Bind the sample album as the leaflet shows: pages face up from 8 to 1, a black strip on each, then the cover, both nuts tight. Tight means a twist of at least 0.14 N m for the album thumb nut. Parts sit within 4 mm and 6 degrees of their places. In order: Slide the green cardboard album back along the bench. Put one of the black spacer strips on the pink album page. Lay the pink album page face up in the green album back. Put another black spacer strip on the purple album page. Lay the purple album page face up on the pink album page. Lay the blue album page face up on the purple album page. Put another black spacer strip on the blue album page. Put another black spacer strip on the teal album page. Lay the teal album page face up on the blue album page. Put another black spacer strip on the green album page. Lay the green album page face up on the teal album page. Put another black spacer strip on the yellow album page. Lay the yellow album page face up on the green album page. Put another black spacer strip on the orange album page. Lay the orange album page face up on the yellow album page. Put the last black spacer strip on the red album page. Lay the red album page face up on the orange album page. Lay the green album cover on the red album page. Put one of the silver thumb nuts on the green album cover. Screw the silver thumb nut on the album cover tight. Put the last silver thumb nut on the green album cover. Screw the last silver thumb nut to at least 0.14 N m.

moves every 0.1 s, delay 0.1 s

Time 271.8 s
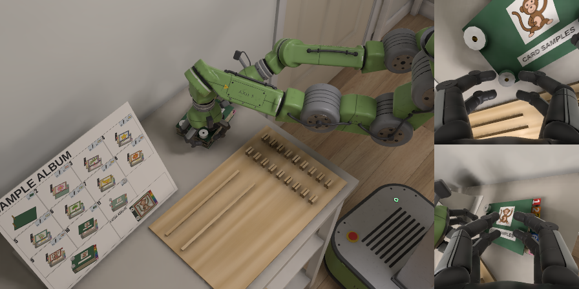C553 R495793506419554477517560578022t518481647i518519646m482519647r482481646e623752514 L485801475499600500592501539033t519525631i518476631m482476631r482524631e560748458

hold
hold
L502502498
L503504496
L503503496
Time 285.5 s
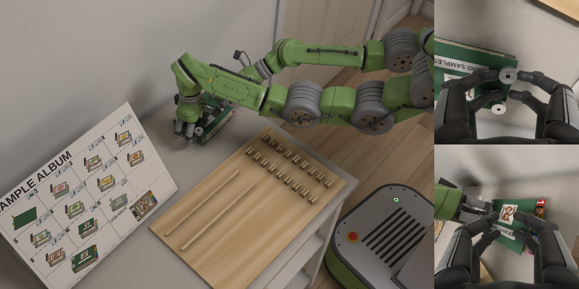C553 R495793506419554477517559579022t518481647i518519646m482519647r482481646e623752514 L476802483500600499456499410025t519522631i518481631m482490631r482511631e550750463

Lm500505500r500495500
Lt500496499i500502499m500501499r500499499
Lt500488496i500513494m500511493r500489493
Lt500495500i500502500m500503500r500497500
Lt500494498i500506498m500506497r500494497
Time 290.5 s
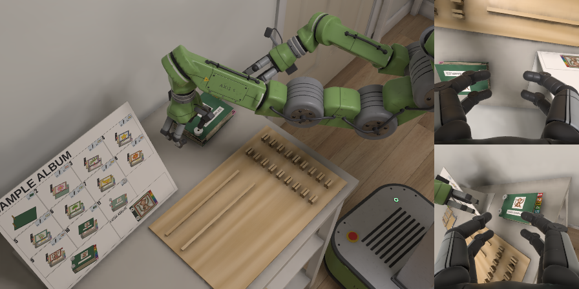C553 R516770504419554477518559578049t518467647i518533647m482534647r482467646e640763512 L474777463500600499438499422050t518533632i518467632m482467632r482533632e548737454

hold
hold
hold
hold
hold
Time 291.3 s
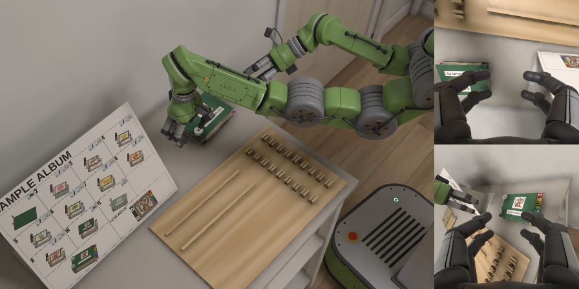C553 R516770504419554477518559578049t518467647i518533647m482534647r482467646e640763512 L474777463500600499438499422050t518533632i518467632m482467632r482533632e548737454

done
